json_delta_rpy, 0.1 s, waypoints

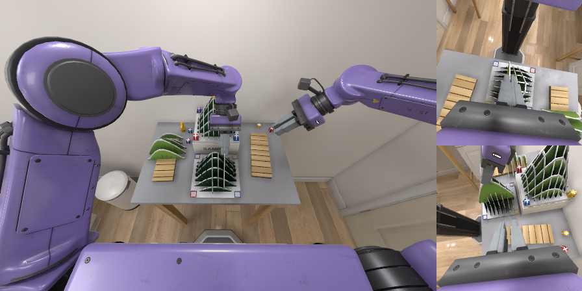R 458 -201 1131, 0 64 -77, 100 0 0, 13. L 399 -20 1088, -56 0 -83, 0 100 0, 2. Base. Head 0 54. Camera 123 0 1502, 58 0 -81, 1 -100 0

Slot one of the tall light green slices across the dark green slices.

{"right": {"position": {"x": -0.5, "y": 1.0, "z": 0.0}}, "left": {"position": {"x": -0.1, "y": -0.1, "z": -29.2}, "rotation": {"roll": 0.1, "pitch": -0.2, "yaw": 0.0}, "grip": 0.00}, "base": {"forward": 0.1, "left": 0.0, "turn_left": 0.0}, "head": {"pan": 0.1, "tilt": -0.1}}
